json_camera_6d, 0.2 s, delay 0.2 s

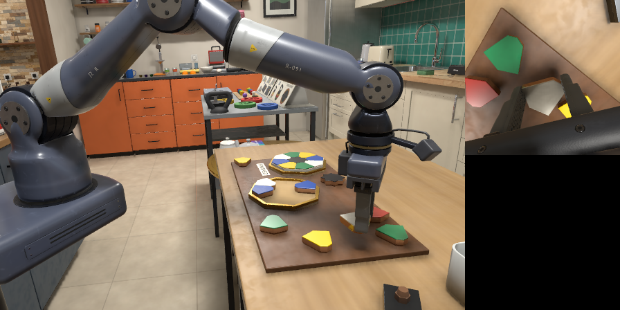R 227 107 569, 6 95 30, -48 29 -83, 48. Base. Camera 348, -5 -95 -30
{"arm": {"position": [0.227, 0.107, 0.569], "rotation": [0.875, 0.100, -0.474, -0.481, 0.293, -0.826], "gripper": 0.048}, "base": [0.000, 0.000, 0.000]}

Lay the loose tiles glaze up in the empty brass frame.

{"arm": {"position": [0.210, 0.084, 0.605], "rotation": [0.537, 0.235, -0.810, -0.842, 0.203, -0.499], "gripper": 0.038}, "base": [0.000, 0.000, 0.000]}
